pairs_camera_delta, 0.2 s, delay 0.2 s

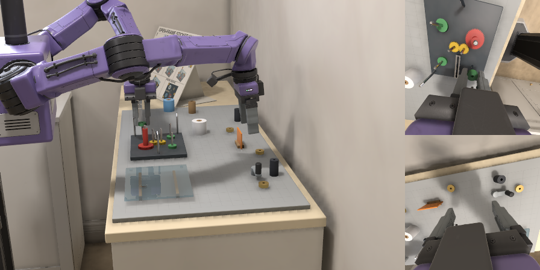R 128 -31 1478, 12 94 33, 13 31 -94, 88. L -186 -43 1664, 2 95 32, -99 6 -10, 25. Base. Camera 574, -2 -95 -32

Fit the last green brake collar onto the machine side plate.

R: position x=+0 y=+0 z=+0 | L: position x=+0 y=+15 z=+5 grip=-9
